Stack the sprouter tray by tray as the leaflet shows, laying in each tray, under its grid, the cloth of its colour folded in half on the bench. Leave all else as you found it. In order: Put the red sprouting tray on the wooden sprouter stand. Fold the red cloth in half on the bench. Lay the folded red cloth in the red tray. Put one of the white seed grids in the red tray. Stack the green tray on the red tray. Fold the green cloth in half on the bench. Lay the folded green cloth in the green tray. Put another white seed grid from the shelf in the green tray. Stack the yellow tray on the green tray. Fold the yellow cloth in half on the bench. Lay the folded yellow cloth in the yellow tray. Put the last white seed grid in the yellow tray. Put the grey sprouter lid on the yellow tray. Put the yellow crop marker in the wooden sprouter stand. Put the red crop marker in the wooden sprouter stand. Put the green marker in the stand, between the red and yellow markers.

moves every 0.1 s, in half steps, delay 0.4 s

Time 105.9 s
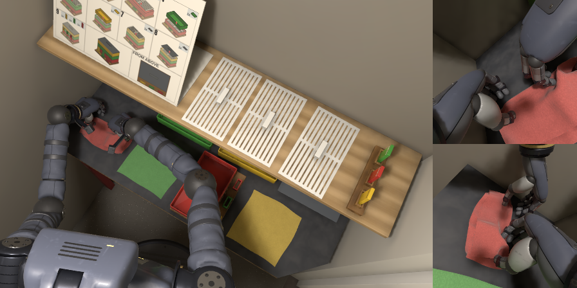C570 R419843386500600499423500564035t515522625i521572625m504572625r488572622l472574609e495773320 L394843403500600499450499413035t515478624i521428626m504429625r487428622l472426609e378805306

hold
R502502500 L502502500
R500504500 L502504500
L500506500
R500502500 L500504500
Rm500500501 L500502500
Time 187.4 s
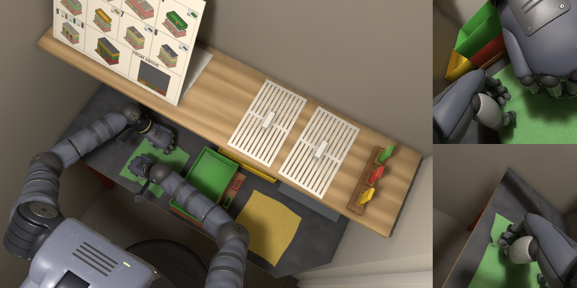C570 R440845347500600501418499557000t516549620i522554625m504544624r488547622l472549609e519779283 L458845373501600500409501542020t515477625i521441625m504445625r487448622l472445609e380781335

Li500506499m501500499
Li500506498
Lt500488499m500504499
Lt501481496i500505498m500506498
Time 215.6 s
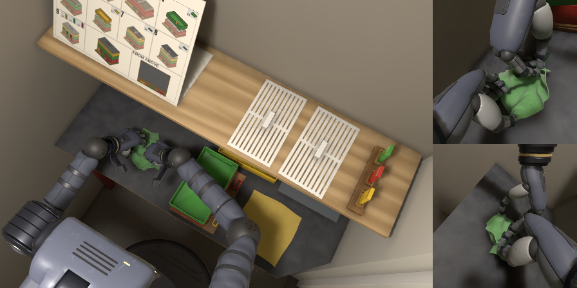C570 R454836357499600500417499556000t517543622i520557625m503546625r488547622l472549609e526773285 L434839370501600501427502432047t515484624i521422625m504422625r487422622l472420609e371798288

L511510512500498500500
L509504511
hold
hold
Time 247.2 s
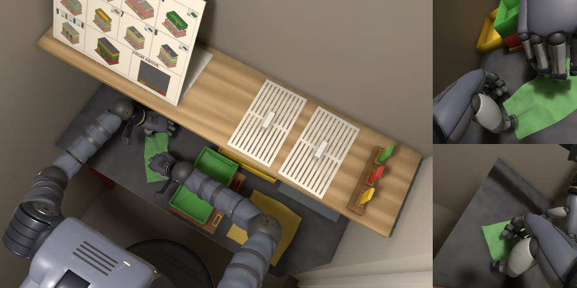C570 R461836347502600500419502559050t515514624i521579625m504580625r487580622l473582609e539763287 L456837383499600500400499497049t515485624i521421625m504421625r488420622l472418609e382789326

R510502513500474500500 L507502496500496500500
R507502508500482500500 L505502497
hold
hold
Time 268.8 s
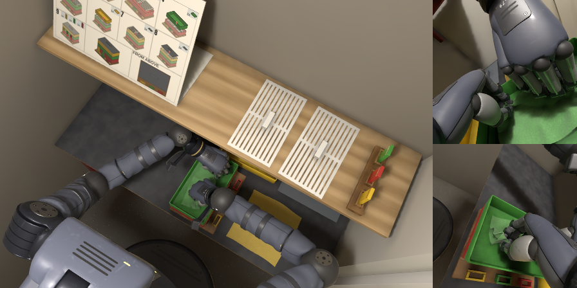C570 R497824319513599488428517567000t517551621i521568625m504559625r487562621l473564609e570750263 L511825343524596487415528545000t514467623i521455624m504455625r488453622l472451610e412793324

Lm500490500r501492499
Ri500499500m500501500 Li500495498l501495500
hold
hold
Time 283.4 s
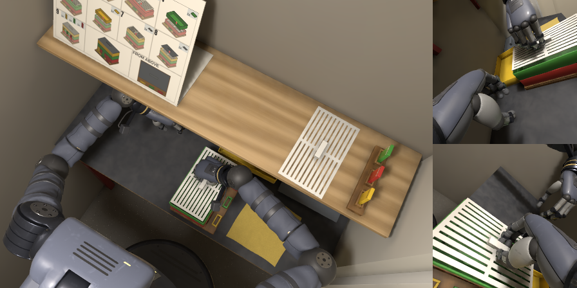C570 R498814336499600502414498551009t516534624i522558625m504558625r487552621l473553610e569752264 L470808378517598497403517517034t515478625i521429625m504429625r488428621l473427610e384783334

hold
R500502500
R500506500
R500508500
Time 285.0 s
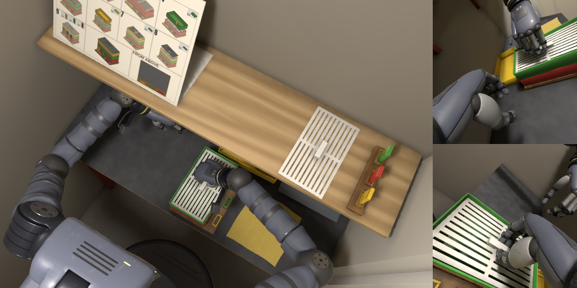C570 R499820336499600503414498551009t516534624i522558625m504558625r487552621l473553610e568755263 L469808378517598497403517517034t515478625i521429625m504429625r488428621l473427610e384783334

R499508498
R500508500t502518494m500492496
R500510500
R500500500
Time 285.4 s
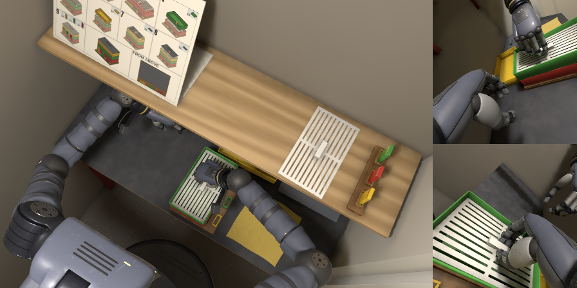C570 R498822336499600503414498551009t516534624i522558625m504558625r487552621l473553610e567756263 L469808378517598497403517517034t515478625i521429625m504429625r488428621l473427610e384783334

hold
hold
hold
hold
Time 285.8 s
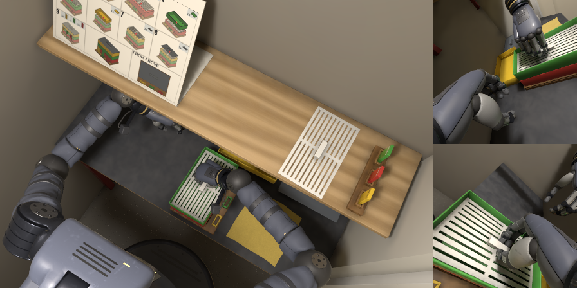C570 R498822336499600503414498551009t516534624i522557625m504558625r487552621l473553610e567756263 L469808378517598497403517517034t515478625i521429625m504429625r488428621l473427610e384783334

hold
Rt501513496i499492497m501495498
Rt500504499i500498499m500498499
Rt500499500i500501500m500501500r500501500l500501500
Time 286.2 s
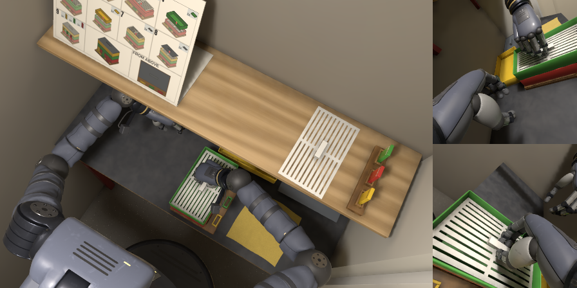C570 R498822336499600503414498551009t516534624i522558625m504558625r487552621l473553610e567756263 L469808378517598497403517517034t515478625i521429625m504429625r488428621l473427610e384783334

Rt500498500i500502500m500502500r500503500l500503500
Rt500497500i500503500m500503500r500504500l500504500
Rt500496500i500505500m500505500r500506500l500506500
Rt500492500i500507500m500507500r500512500l500512500
Rt500492500r500512500
Rt499492500l500509500
hold
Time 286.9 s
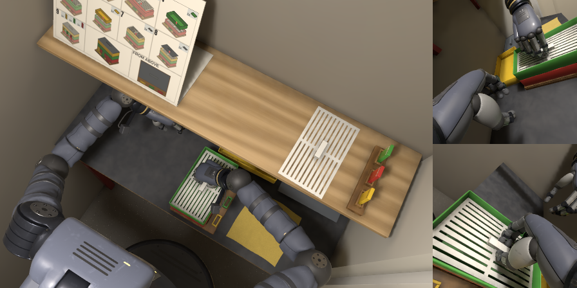C570 R498822336499600503414498551014t516532624i522561625m504561625r487555621l473557610e567756263 L469808378517598497403517517034t515478625i521429625m504429625r488428621l473427610e384783334

hold
hold
Rt500499501
Rt500500501
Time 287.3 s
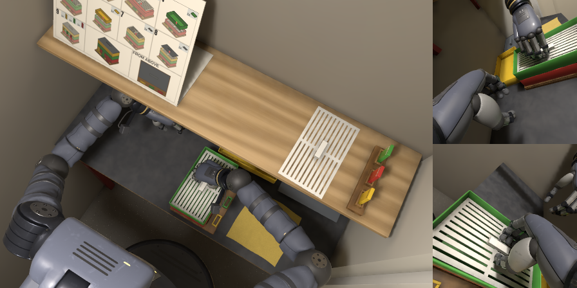C570 R498822336499600503414498551028t515524624i522567625m504567625r487567621l473568610e567756263 L469808378517598497403517517034t515478625i521429625m504429625r488428621l473427610e384783334

R502498499t500501501
R502490499
R500476500t500501500
R498460501t500503500
R498454501
R500460500
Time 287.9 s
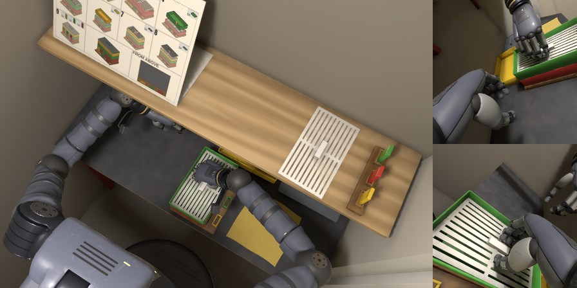C570 R499822335499600502414498551029t515523625i522567625m504567626r487568621l473569610e567756263 L469808378517598497403517517034t515478625i521429625m504429625r488428621l473427610e384783334

R502472499
R502484499
hold
hold
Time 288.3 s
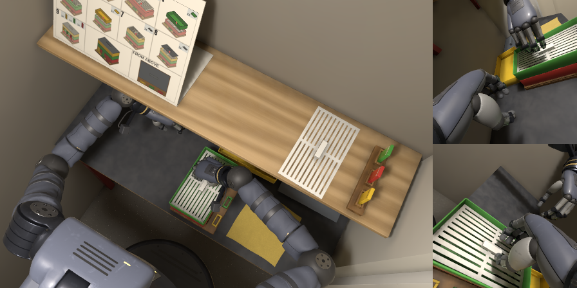C570 R498814336499600503414498551026t515526625i522567625m504567626r487568621l473569610e569753263 L469808378517598497403517517034t515478625i521429625m504429625r488428621l473427610e384783334

hold
R498500501e495516496
Re490538487
Re482558481
Re476562479
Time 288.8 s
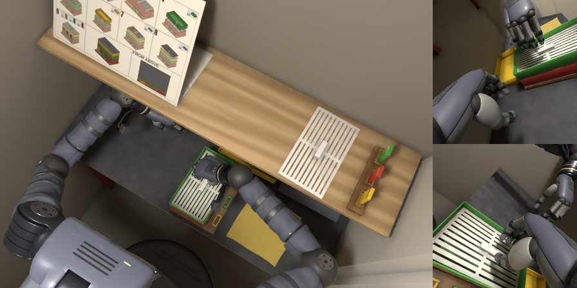C570 R499811335499600503414498551026t515526625i522567625m504567626r487568621l473569610e570751263 L470808378517598497403517517034t515478625i521429625m504429625r488428621l473427610e384783334

Re473560481
Re468560481
Re465560483
Re460558484
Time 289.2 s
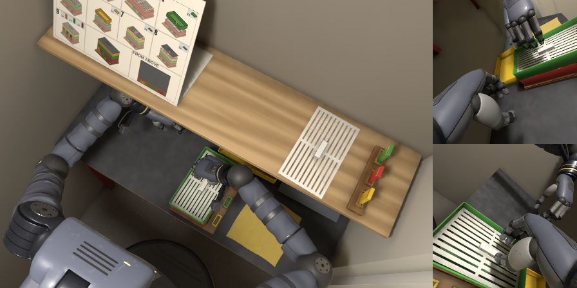C570 R498811336499600503414498551026t515526625i522567625m504567626r487568621l473569610e567758261 L469808378517598497403517517034t515478625i521429625m504429625r488428621l473427610e384783334

Re455558487
Re452554489
Re461540493
R500500500
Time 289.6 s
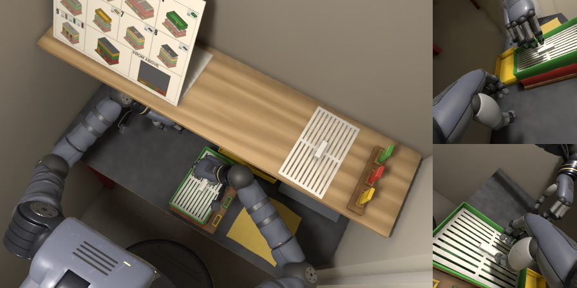C570 R498811336499600503414498551026t515526625i522567625m504567626r487568621l473569610e561771257 L469808378517598497403517517034t515478625i521429625m504429625r488428621l473427610e384783334

hold
hold
R513498495501506502500
R527496491502514503500
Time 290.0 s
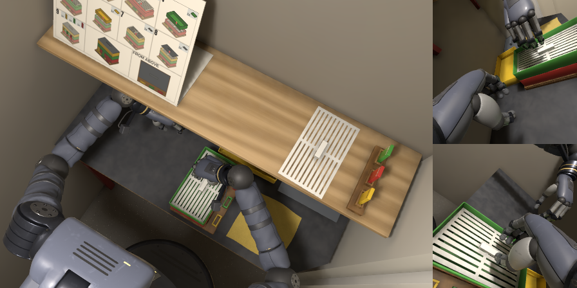C570 R498811336499600503414498551026t515526625i522567625m504567626r487568621l473569610e551782254 L469808378517598497403517517034t515478625i521429625m504429625r488428621l473427610e384783334

R543494487506522506500
R554492485507526508500
R555494484505530509500
R550498487505532509500
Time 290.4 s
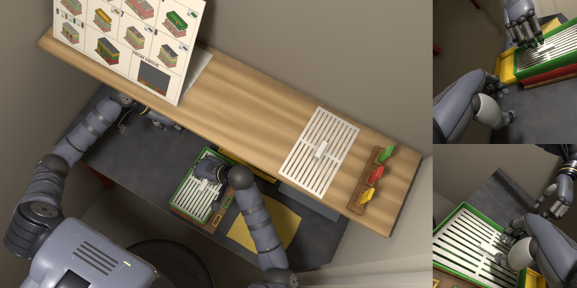C570 R499811335499600503415497552026t515526625i522567625m504567626r487568621l473569610e552782253 L469808378517598497403517517034t515478625i521429625m504429625r488428621l473427610e384783334

R545500490504530507500
R542500492503530505500
R540502498501532502500
R540504505500532500500
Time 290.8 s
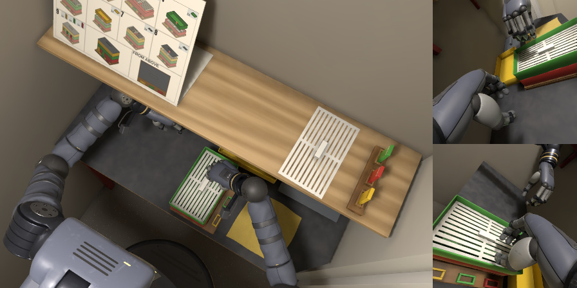C570 R510810333494600507426491567026t515526625i522567625m504567626r487568621l473569610e556783242 L470808378517598497403517517034t515478625i521429625m504429625r488428621l473427610e384783334

R538508513498532501500
R537510520499532498500
R535514524499532498500
R534514527497532499500
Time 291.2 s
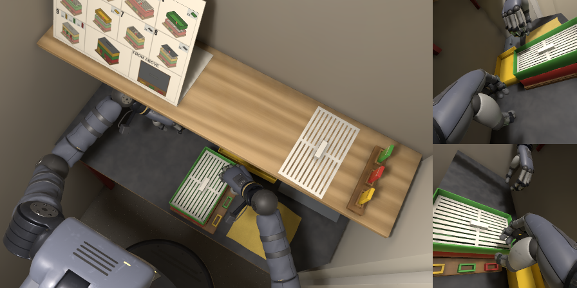C570 R519810331493599511444487582026t515526625i522567625m504567626r487568621l473569610e557783233 L469808378517598497403517517034t515478625i521429625m504429625r488428621l473427610e384783334

R531516530497532499500
R528516532499532498500
R522518534499532498500
R517520534497532499500
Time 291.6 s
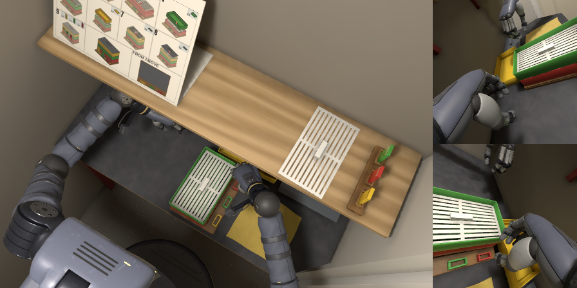C570 R527812335496599512465487593026t515526625i522567625m504567626r487568621l473569610e556785232 L469808378517598497403517517034t515478625i521429625m504429625r488428621l473427610e384783334

R513522534495532499500
R513526534490532499500
R512534537488530500500
R510536538491528501500
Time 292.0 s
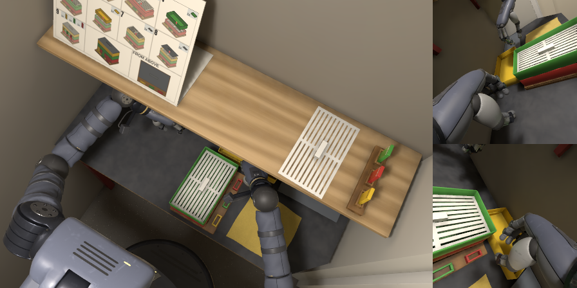C570 R533816342498599511489489599026t515526625i522567625m504567626r487568621l473569610e551788236 L470808378517598497403517517034t515478625i521429625m504429625r488428621l473427610e384783334

R507530533493524500500
R504524523495518499500
R502512511497510499500
R499504503
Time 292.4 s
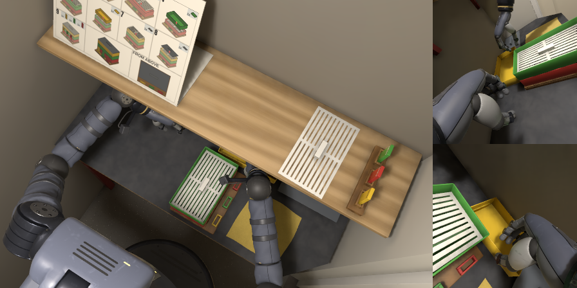C570 R536822349500600504512496599026t515526625i522567625m504567626r487568621l473569610e544791245 L469808378517598497403517517034t515478625i521429625m504429625r488428621l473427610e384783334

hold
hold
R498508501
R499518503
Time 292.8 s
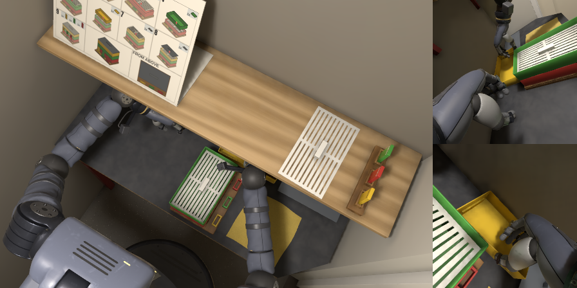C570 R537827354500600500525500597026t515526625i522567625m504567626r487568621l473569610e539791252 L469808378517598497403517517034t515478625i521429625m504429625r488428621l473427610e384783334

R498530504
R499540503
R498544501
R498542501
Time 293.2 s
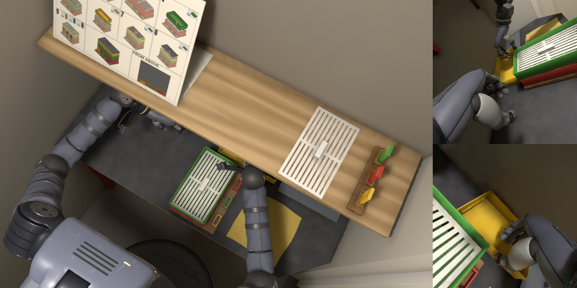C570 R537828354500600500526500597026t515526625i522567625m504567626r487568621l473569610e539792252 L469808378517598497403517517034t515478625i521429625m504429625r488428621l473427610e384783334

R497534499
R497524499
R500512500
hold
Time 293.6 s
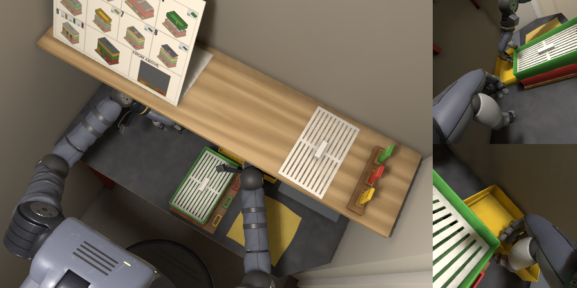C570 R537837355500600500525500597026t515526625i522567625m504567626r487568621l473569610e537793251 L469808378517598497403517517034t515478625i521429625m504429625r488428621l473427610e384783334

hold
hold
Rt500506500i499495500m500495500r500496500l500495500
hold
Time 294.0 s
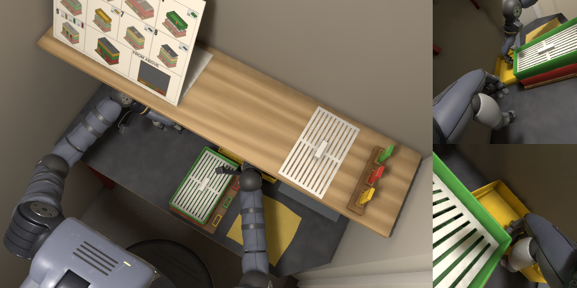C570 R537841355500600500525500597026t515526625i522567625m504567626r487568621l473569610e536793251 L469808378517598497403517517034t515478625i521429625m504429625r488428621l473427610e384783334

Rt500506500i500495500m500494500r500496500l500495500
Rt500506500i500494500m500494500r500496500l500494500
Rt500505500i500495500m500494500r500496500l500494500
Rt500506500i500494500m500494500r500496500l500494500
Rt500506500i500494500m500494500r500496500l500494500
Rt500506500i500494500m500494500r500496500l500494500
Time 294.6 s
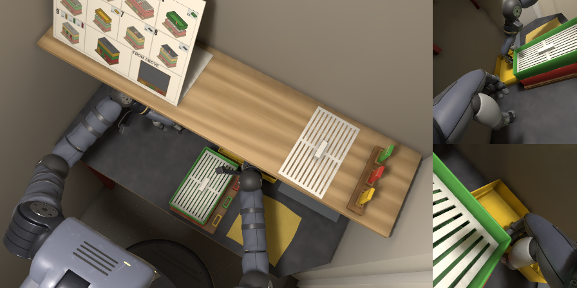C570 R537841355500600500525500597016t515532625i521562626m504562626r487564621l473565610e536793251 L469808378517598497403517517034t515478625i521429625m504429625r488428621l473427610e384783334

Rt500503499i500496499m500499499r500494500l500494499
Rt501513495i499493497m500498498r500491500l500495499
Rt502524489i499487494m501495497
Rt504531484i499483492m501493496
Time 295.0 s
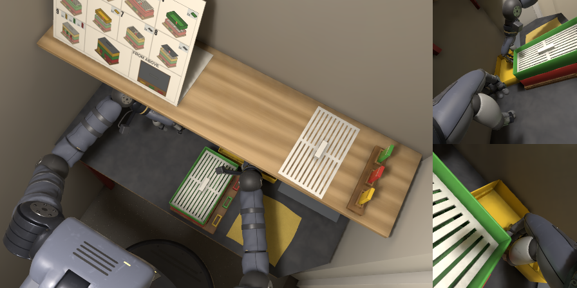C570 R537841355500600500525500597003t515537625i521556626m504555626r487559621l472558610e536793251 L469808378517598497403517517034t515478625i521429625m504429625r488428621l473427610e384783334

R500500500
Rt502528486i498481491m500492496r500499500
hold
R500496500503498501500m500493497
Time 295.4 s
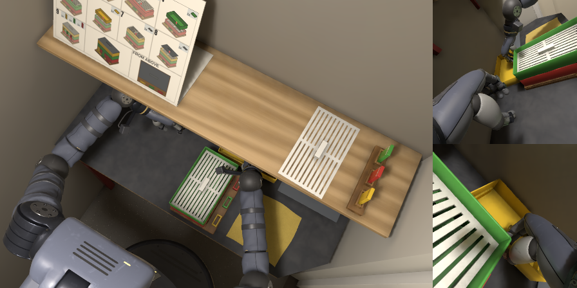C570 R537841355500600500526500597000t516541624i521555626m504552624r487551622l472551609e536793251 L469808378517598497403517517034t515478625i521429625m504429625r488428621l473427610e384783334

R501490497506498499500r501495498
R500482493511500498500
R501472490515500498500
R502464487517500497500
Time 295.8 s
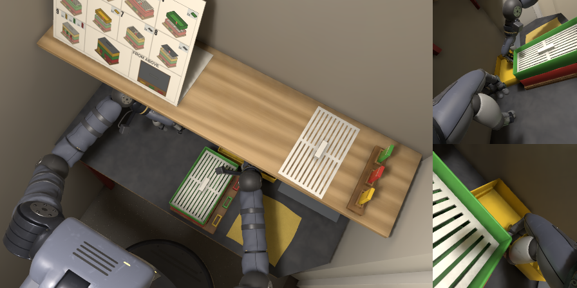C570 R537841355500600500526500597000t516542624i520555626m504552624r487549622l472551609e536794251 L469808378517598497403517517034t515478625i521429625m504429625r488428621l473427610e384783334

R506460487518500494500
R506460490516500495500
R506458490514500496500
R505458493510500497500t501526487i502480491m501492496
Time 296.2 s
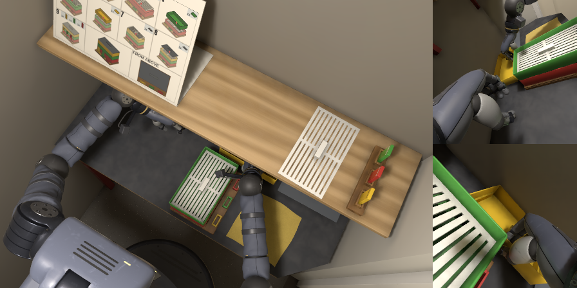C570 R537837354501600508525492597000t516542624i518555625m504552624r487547621l472551609e536795247 L469808378517598497403517517034t515478625i521429625m504429625r488428621l473427610e384783334

R503458494506498499500
R504458495
R504458495503498498500
R502458496
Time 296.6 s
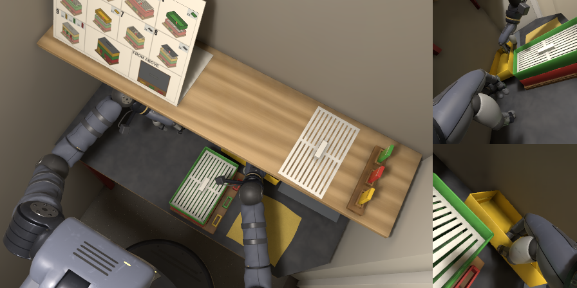C570 R538829352505598519524480595000t516542624i518555625m504552625r487547621l472551609e538796240 L470808378517598497403517517034t515478625i521429625m504429625r488428621l473427610e384783334

R501458497504500500500t499526488r501498499
R502462499504500500500
R502470499
R500480500
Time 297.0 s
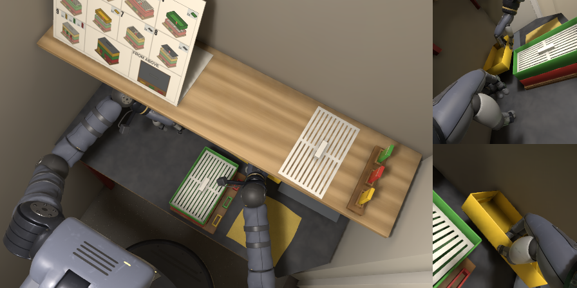C570 R539820351505597522523477595000t516542624i518555626m504551625r487547621l472551609e540795239 L470808378517598497403517517034t515478625i521429625m504429625r488428621l473427610e384783334

hold
hold
hold
R493494488501496497500
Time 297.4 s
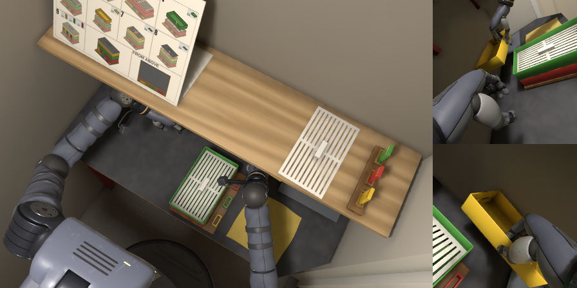C570 R540812351506597525523475594000t516542624i518556626m504552625r488547621l472551609e542794239 L469808378517598497403517517034t515478625i521429625m504429625r488428621l473427610e384783334

R487490473501492495500
R479486459502488492500t498525487i501479490m500492495
R474482451501484490500
R475484452500478493500
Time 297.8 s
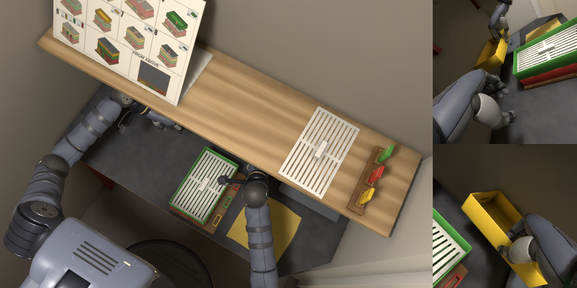C570 R539811351506597525523475594000t516542624i518556626m504552625r488547621l472551609e542793240 L469808378517598497403517517034t515478625i521429625m504429625r488428621l473427610e384783334

R482490462501474497500t497526487i498483492
R488494468500474500500
R490494471500472500500
R489494474500472500500
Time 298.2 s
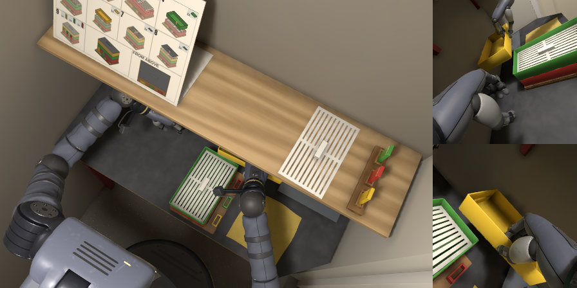C570 R535808343509596526513473595000t517542624i522555626m503552624r488549622l472551609e544793233 L469808378517598497403517517034t515478625i521429625m504429625r488428621l473427610e384783334

R490494475500472500500
R491494477500472500500
R495494480501472502500i496484493r501495497
R494496482501472502500
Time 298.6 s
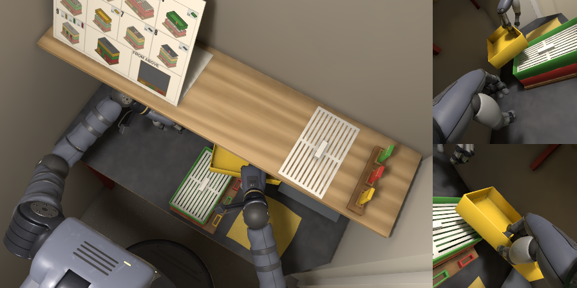C570 R532807337506596527497473596000t517542624i523555626m503552624r488549622l472551609e552789225 L470808378517598497403517517034t515478625i521429625m504429625r488428621l473427610e384783334

R494498482500472500500t497525488i497483492
R494498485500472500500i501479490r500497498
R493496488500472500500i502478490r500499499
R491498489501472502500i503477489
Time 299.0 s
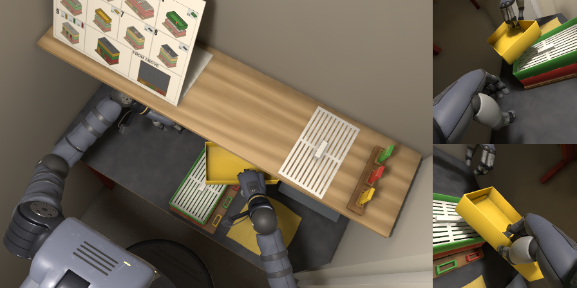C570 R530806331500596528476473593000t517542624i523555626m503552624r488549622l472551609e559782220 L469808378517598497403517517034t515478625i521429625m504429625r488428621l473427610e384783334

R492498491501472502500t497524488i501478490
R492500493500472500500i499482492m502491495
R490498494500472500500
R490500494500472500500t497526488i496485493r501496498l501499500
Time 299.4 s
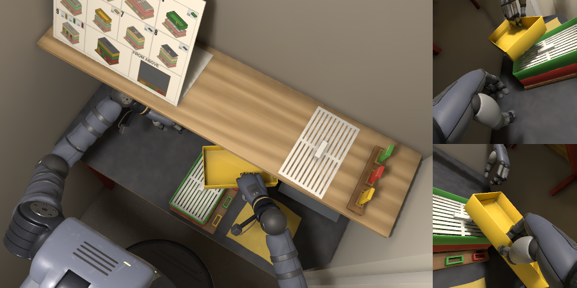C570 R528805328494596527455473585000t515542624i518556626m503551624r488547620l472551609e565776219 L470808378517598497403517517034t515478625i521429625m504429625r488428621l473427610e384783334

R488498495501472502500i493490495
R486500496500472500500
R486500496500472500500t499526488i498483492
R486500499501472502500t499524489i498479491
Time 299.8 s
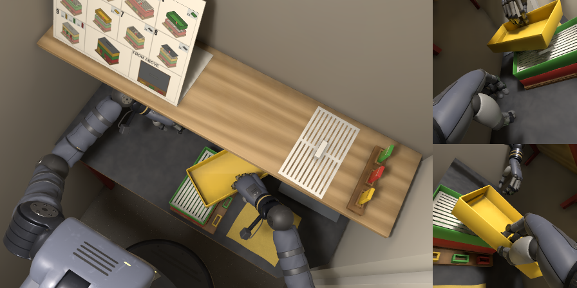C570 R526805326489596525440473576000t515540624i526553625m503552624r487550621l472551609e568772221 L470808378517598497403517517034t515478625i521429625m504429625r488428621l473427610e384783334

R486500499501472502500
R484500500500472500500t499525488i496482492
R484500500500474500500t499527487i494486494
R482502501500474500500
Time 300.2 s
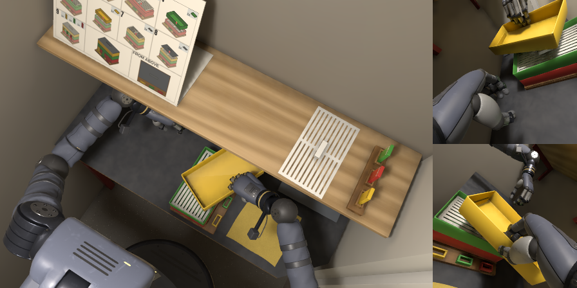C570 R523805325483596522424473559000t514542624i522556626m503552624r488549621l473550609e568772226 L470808378517598497403517517034t515478625i521429625m504429625r488428621l473427610e384783334

R480502502500472500500i497485493l501498499
R480506505500472500500t500526488i498482491l500499500
R481510507500474500500
R480514505500478500500
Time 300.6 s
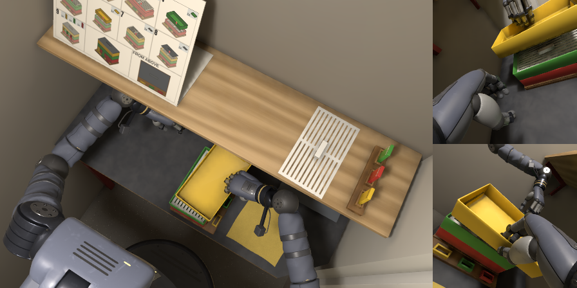C570 R520805325479596519414473543000t514540624i523554625m504551624r488550621l473551609e567773232 L470808378517598497403517517034t515478625i521429625m504429625r488428621l473427610e384783334

R484512505500484500500
R492508502500492500500
hold
hold
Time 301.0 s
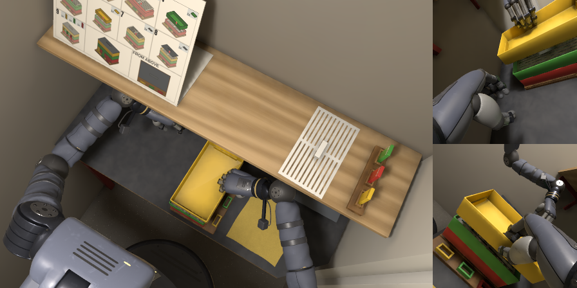C570 R515807326475596514407473524000t514541624i520555626m504552624r488549621l473550609e565774240 L469808378517598497403517517034t515478625i521429625m504429625r488428621l473427610e384783334

hold
R500500500
R500502500499502503500t501525488i500481491r500497499
R500506500498506504500
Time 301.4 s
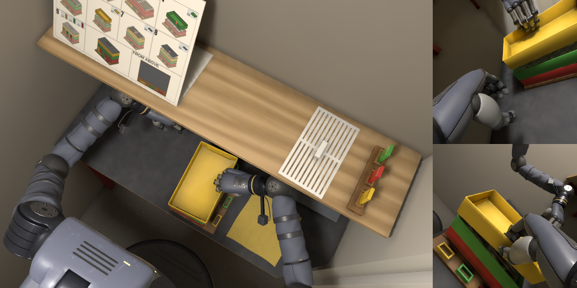C570 R513809326475596512405473517000t514541624i520555625m504551624r488549621l473549609e563775243 L469808378517598497403517517034t515478625i521429625m504429625r488428621l473427610e384783334

R502508499497508502500
R502508499497508502500
R499508498498508504500
R500508500498506504500
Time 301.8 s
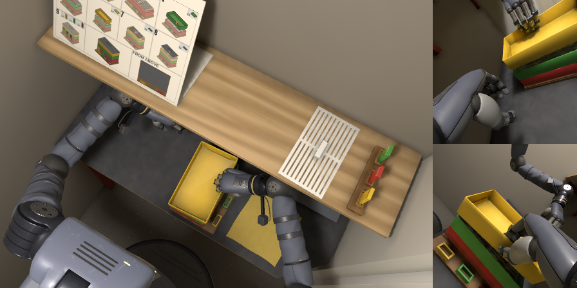C570 R513809326474596512406472518000t514541624i520555625m504551624r487549621l473549609e563775243 L469808378517598497403517517034t515478625i521429625m504429625r488428621l473427610e384783334

R500504500498504501500
hold
hold
R500504500500502500500
